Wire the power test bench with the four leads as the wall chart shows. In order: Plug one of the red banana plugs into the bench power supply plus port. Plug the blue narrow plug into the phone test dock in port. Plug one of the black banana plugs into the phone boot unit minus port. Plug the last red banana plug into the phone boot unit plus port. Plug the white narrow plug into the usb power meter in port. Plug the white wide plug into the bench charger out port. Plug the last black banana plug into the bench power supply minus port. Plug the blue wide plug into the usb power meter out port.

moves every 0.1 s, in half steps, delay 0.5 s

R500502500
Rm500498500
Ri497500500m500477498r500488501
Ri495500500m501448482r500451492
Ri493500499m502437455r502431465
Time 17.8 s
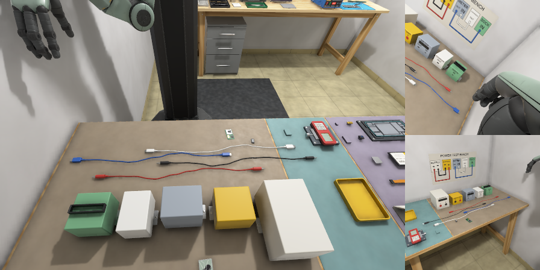C549 R396563392500600500512500401115t519487648i527625649m505626650r484626645e437565459

Rm502456450r503443438
Rm502482466r504475446
Rr501495472
Rm500499492
Ri500501500
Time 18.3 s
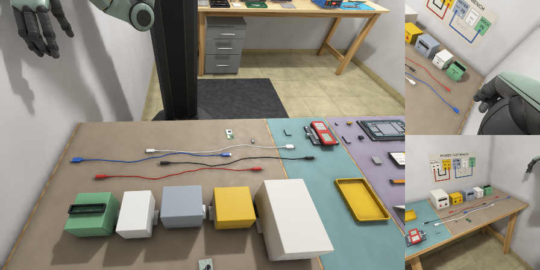C549 R396563392500600500512500401105t519487648i524625649m505597645r484605646e437565459

R504506504499502499500t500503501i500497500
R511514512496504498500t500507501i500493500
R522530526490508498500t500510501i500491500
R532544541483514496500t500511500i500491500
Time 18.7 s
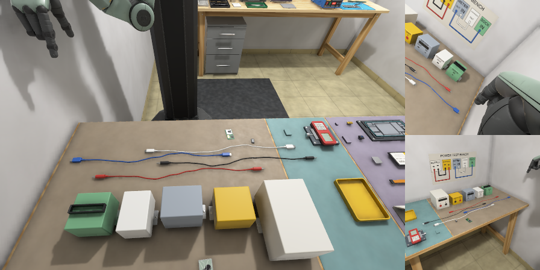C549 R396563392500600500511500401081t520487647i520621650m508553595r487549582e437565459

R539552548482516495500t500510500i500490500
R540552550482516495500t500510500i500490498
R536548543483516496500t500510500i500490492
R524536529487512498500t500510495i501490486
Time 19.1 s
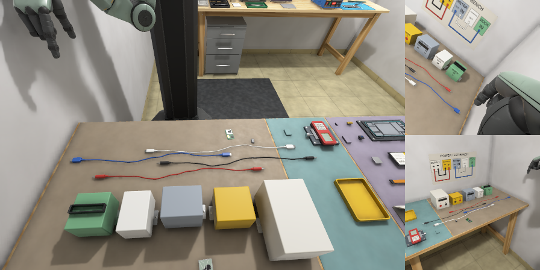C549 R397564393501600499510499401075t520490648i520616650m507553590r487548580e439566461

R513522518493508498500t501510488i502491484
R507512507t501509484i502492489
Rt501507485i501491495
Rt501508491i501490499
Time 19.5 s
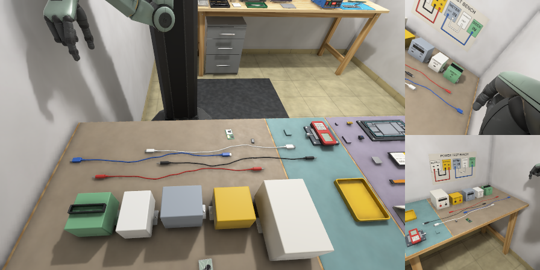C549 R404574402503599485499485401055t520504649i520603649m507553590r487548580e459571477

Rt501509496i501495500
Rt501510499i501495500
Ri500496500
R500504500t500502500i500497500
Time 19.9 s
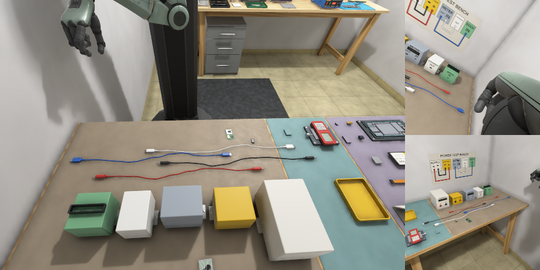C549 R408579407503598479492479403034t521518637i522589632m507553590r487548580e471572483

Rt500501500
Rt500502500
Rt500499500i500499500
Rt500503499i501495498m500500498r500500498
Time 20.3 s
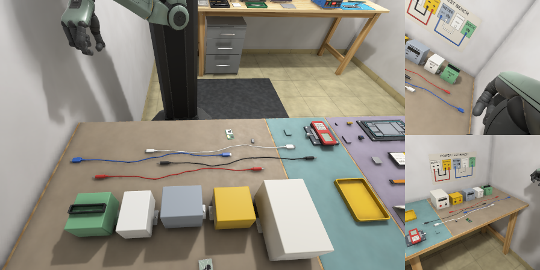C549 R408579407503598479492479403018t522529629i523581631m507553590r487548580e471572483

Rt500502500i500499500m501500500r500500499
Rt500503499i500498499m501500500 B501500503
Rt500501501i500502501m500500501r500500501 B504500509
B508500517
Rt500499500 B512500525
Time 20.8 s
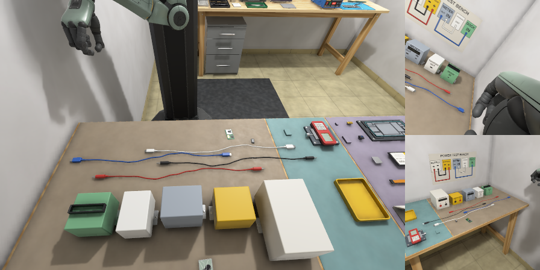C549 R408579407503598479492479402013t522533629i523578631m507553590r487548580e471572483

B515500532
R503502497 B517501539
B520501545
B523501550
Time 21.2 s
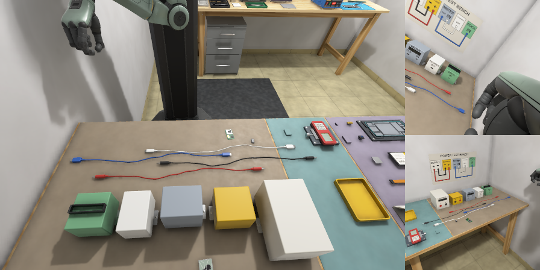C549 R409579405504598479493479402009t522536628i524576630m508552589r487548579e471572483

B525501554
B527501559
B529502563
B531502566
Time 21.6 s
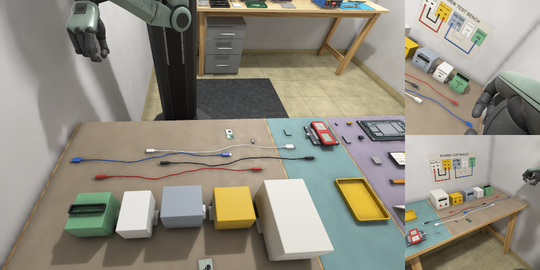C549 R419579394506598479502479402011t522535628i524577631m508552589r487548580e474572477

B531502566
B531502566
B530502566
B530502565
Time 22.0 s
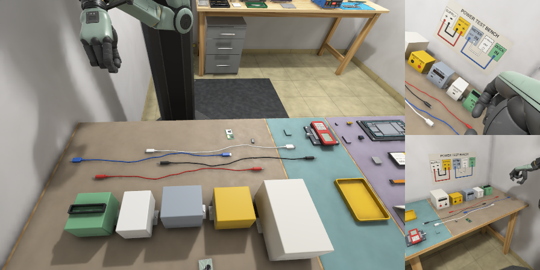C549 R438579378510598480518479404011t522535628i524577631m508552589r487548580e481572470

B529502563
B528502561
B527502556
B525502551
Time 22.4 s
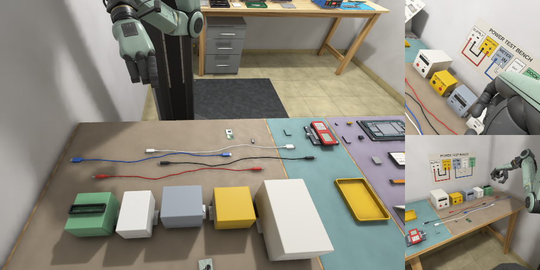C549 R469579362512598483538479410011t522535628i524577631m508552589r487548580e490572460

B522501545
B519501539
B516501535
B512501529
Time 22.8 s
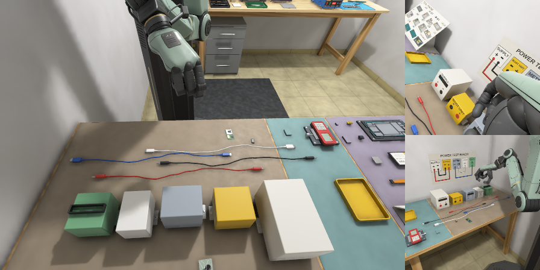C549 R497579353516598486554479419011t522535628i524577631m508552589r487548580e500572454

B509501521
B506501513
R500498511 B502501506
hold
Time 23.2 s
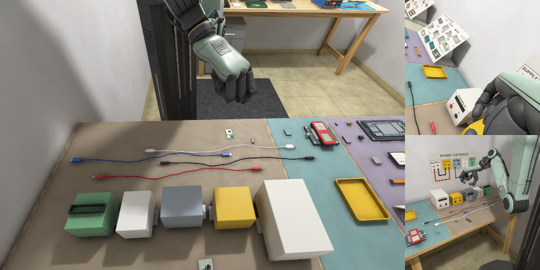C549 R523580349517598488566480427011t522535628i524577631m508552589r487548580e509572449

hold
hold
hold
R504502507
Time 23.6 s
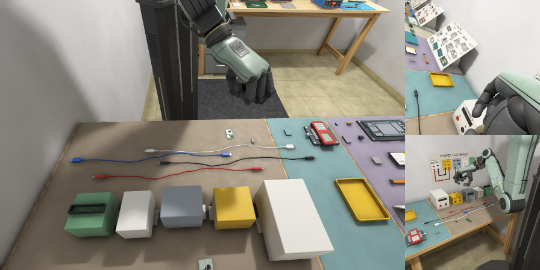C549 R533579349518598489570480432011t522535628i524577631m508552589r487548580e513572449

hold
hold
hold
hold
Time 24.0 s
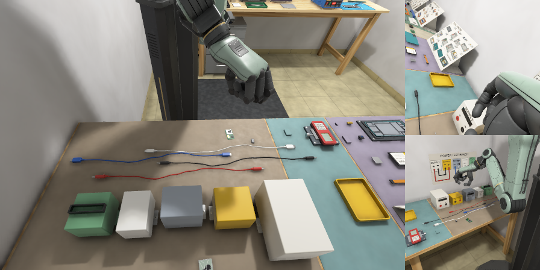C549 R532579349519598490570479432011t522535628i524577631m508552589r487548580e513572449

R503510500501506501500 B500500500
R504522496503512500500
R508542488507520499500
R511562479511528498500
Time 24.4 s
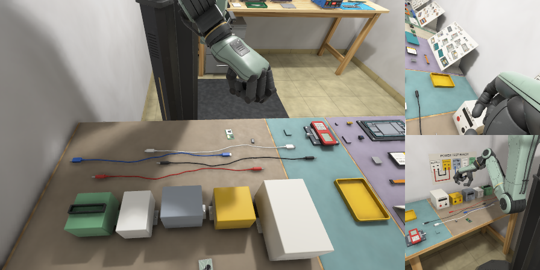C549 R532579349518598489571479432011t522535628i524577631m508552589r487548580e513572449

R515578472513532499500
R517588468513534499500
R518590467510534496500
R518590467509534498500
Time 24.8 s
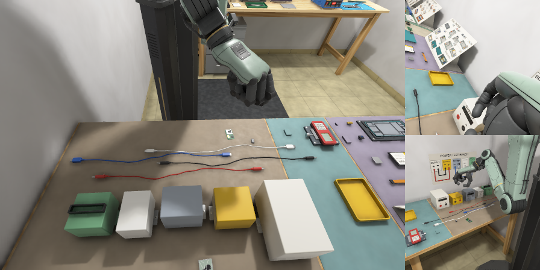C549 R533582348518598490568481429011t522535628i524577631m508552589r487548580e513572451

R517592468509532498500
R517590468509532495500
R515582472507532493500
R512570478507532493500
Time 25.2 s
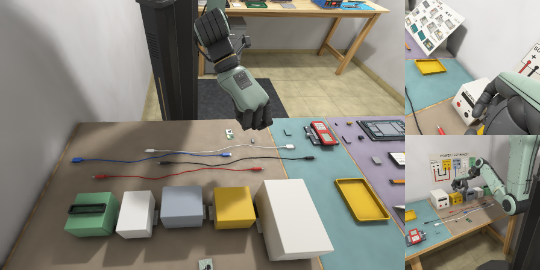C549 R536598342517598497549489414011t522535628i524577631m508552589r487548580e512571453

R506550489506524495500
R501532499503516497500
R500516503
hold
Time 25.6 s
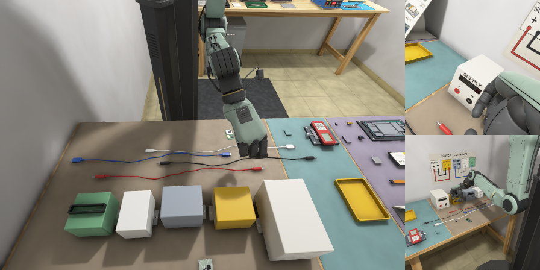C549 R540617335520598501527496404011t522535628i524577631m508552589r487548580e511572451

hold
hold
hold
hold
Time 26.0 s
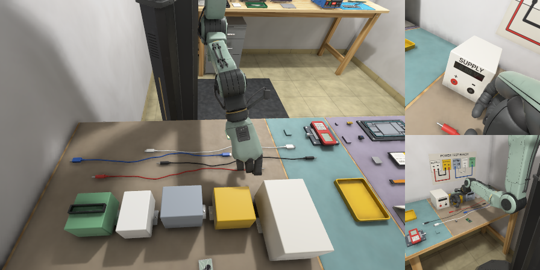C549 R542629331524597502509500400011t522535628i524577631m508552589r487548580e511572448

R498500504500502500500
hold
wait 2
R514516506
R528532507
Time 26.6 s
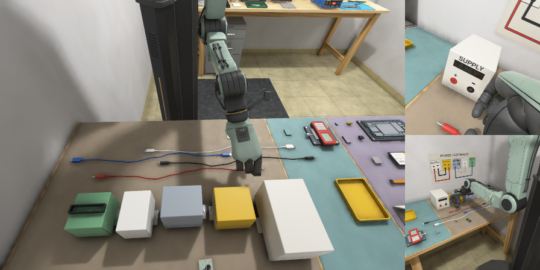C549 R542629331524597502508500400011t522535628i524577631m508552589r487548580e511572449

R534546507499498499500
R529550505
R515540505
R506526503
R500512503
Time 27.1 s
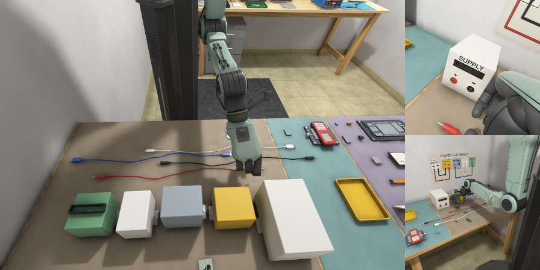C549 R543631332524597502507500400011t522535628i524577631m508552589r487548580e511572449

R500504503
hold
Ri499501500
Rt500501501i500498500
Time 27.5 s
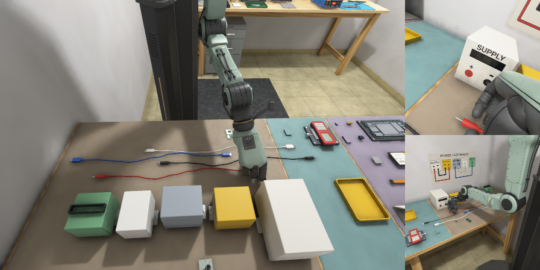C549 R549640332524597502508500400011t522535628i524577631m508552589r487548580e510572447

Rt500504500i500495500
hold
Rt500504500i501495500
Ri501495500
Ri501495500
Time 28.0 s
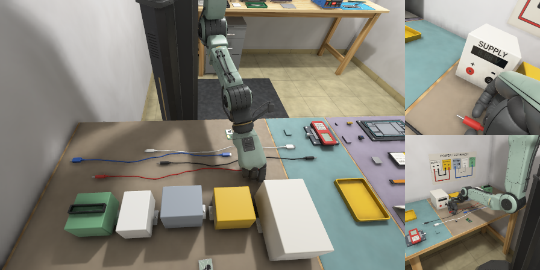C549 R549642332524597502508500400011t522535628i523577630m508552589r487548580e510572447

Rt499502500i500495500
Rt499503500i500495500
Rt500499501i500499500
Rt501502499i501497498m500500499r500500499
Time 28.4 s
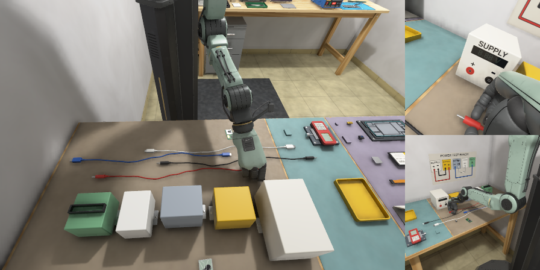C549 R549642332524597502508500400004t523538628i524571631m508552589r487548580e510572447

Rt501506497i501494496m500500496r500500496
Rt501508496i502492495
Ri501493496m500500496r500500496
R500500503t501509497i501493497m500500496r500500497
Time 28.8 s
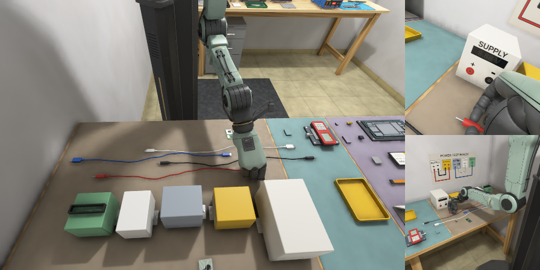C549 R549642332524597502508500400001t522540629i525567631m508552589r487548580e510572447

Rm500500496r500500497
Rm500500496r500500497
Ri502492496m500500496r500501497
R500500503m500500496r500501497
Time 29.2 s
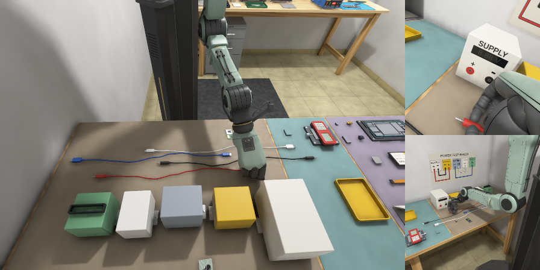C549 R549642332524597502508500400000t523541627i525565630m508552585r487548576e510572447

R500498503
R500494503500502500500m500501498r500501497
R500488503499506499500
R500480503500512497500
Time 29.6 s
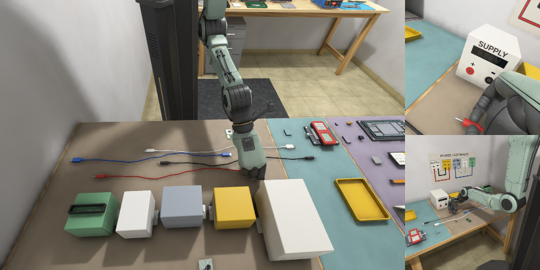C549 R549642332524597502508500400000t522541628i525566630m508553580r487548572e510572447

R500472503500524494500m500501499r499502499
R500466506499532493500
R503462506499534493500
R507460505499536493500
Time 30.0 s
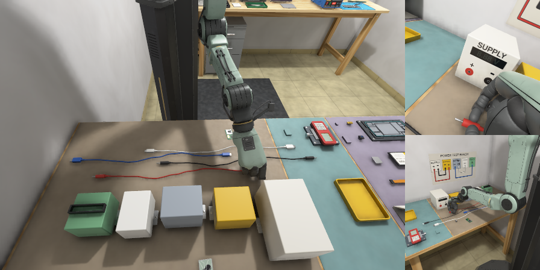C549 R549641332525597501507500400000t522541628i526565630m508553577r487550569e510572447

R517464506498536491500
R528470507498536491500
R537478507498536491500
R541486509496536493500
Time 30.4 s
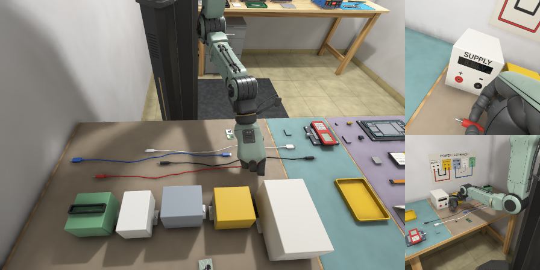C549 R549634332529596496488500401000t522541628i526565630m508554576r486552567e509572451

R544492509496536493500
R546496509496536493500
R546500509496536493500
R545502510496534493500
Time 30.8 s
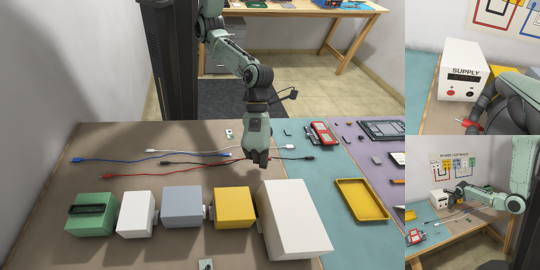C549 R554626333532594486461500408000t522541628i526565630m508554576r486552567e507571452

R543502515495534494500
R536502518495536494500
R505502520495536494500
R475504520495536494500
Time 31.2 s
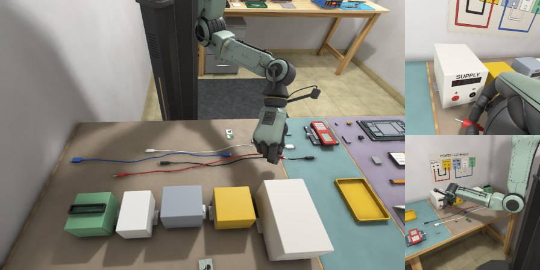C549 R563624333531591473437499422000t522541628i526565630m508554576r486552567e508572447

R460508515493536495500
R460514510493536495500
R473526500493534498500
R485536492493536498500
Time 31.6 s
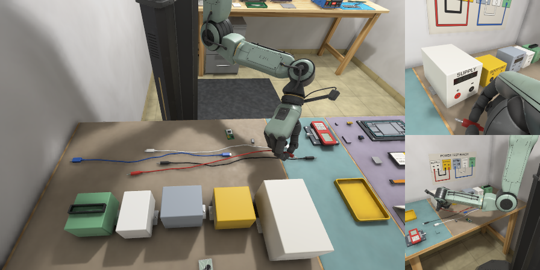C549 R571624336527588461418499442000t522541628i526565630m508554576r486552567e514572440

R495536488493536498500
R500530489493534498500
R502520493494526500500t502509496i500493496
R500512497497518500500
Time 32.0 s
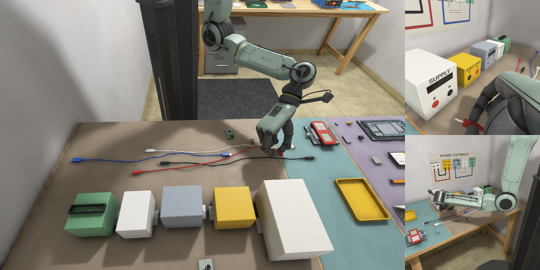C549 R563626338518585450406500467000t522541628i526565630m508554576r486552567e515572439

R500506500
R500502503500502500500
R500500503
hold
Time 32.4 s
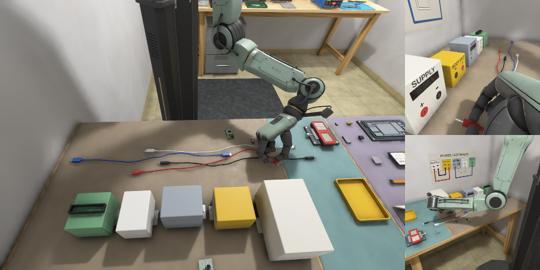C549 R561633334505581442400500492000t522541628i526565630m508554576r486552567e524571432

R500500500501500501500
R500500494506500500500
R501500486513502499500
R501500475523504501500
R502500463531504501500
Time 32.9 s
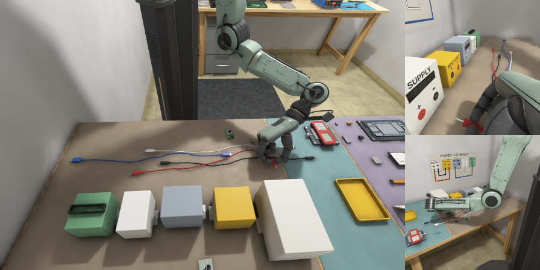C549 R561634334501581441400500498000t522541628i525565630m508554576r486552567e527570429

R502500458535504500500
R502498458535504500500
R500498465527502500500
R500498473518502499500
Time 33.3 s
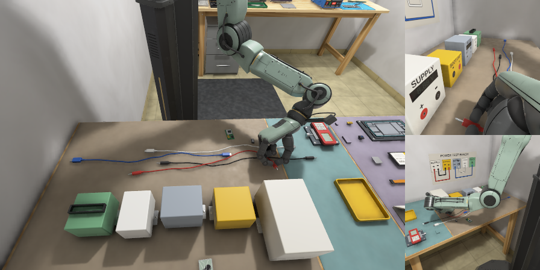C549 R561634332501584445400500498000t522541628i525565630m508554576r486552567e529569427

R499498484
R500496492
hold
hold
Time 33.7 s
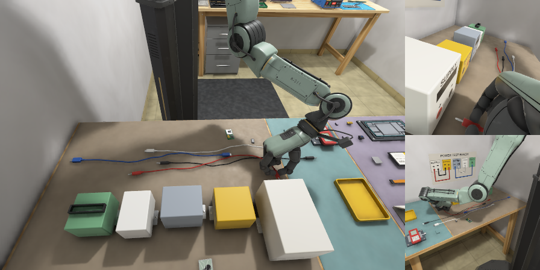C549 R562635324499595468400499501000t522541628i525565630m508554576r486552567e538564413

hold
R499500501t503514493i502488494m500499501r500499501
Rt504519490i504483490
R499498499t504520489i504483489
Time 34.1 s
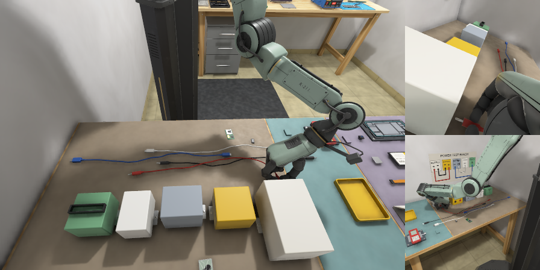C549 R562635319499597476400500502000t522541628i525565630m508554576r486552567e541560405

R499498496t503521489i504482489r500501500
R500500494t503519490i504483490m500501499r500501499
R499500496t503515493i503486493m500501498
R500500494t503513494i503487493m500501499
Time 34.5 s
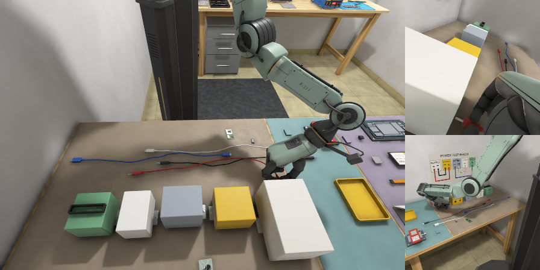C549 R562635319499597476400500502000t523542628i525565631m508554576r486551568e541560405

R502500490t503515492i503485491
R502498487t503517490i504483489
R503498486t504519490i504481488
R504498483t504520489i504480487
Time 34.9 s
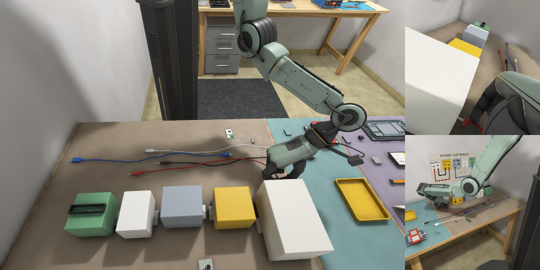C549 R562635318499597476400499502000t523543628i525565631m508554576r486552567e542560404

R505496482t503519489
R505496479
R507496478
R507496478
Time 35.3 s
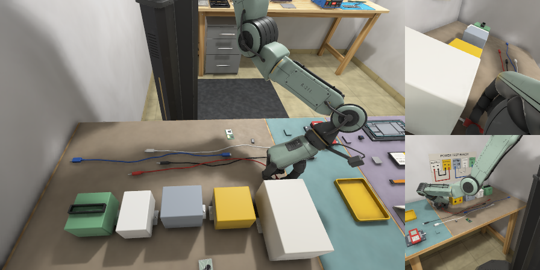C549 R562635317499597476400499502000t522543628i525566631m508555575r486552567e542559404

R508496479
R509496481
R509494481
R506494480
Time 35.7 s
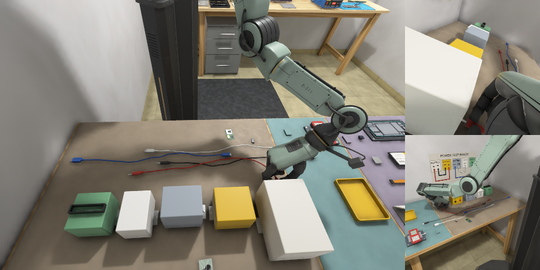C549 R561635316499597476400499503000t518543628i525566632m508555575r486552567e543558402

R505494485
hold
hold
hold
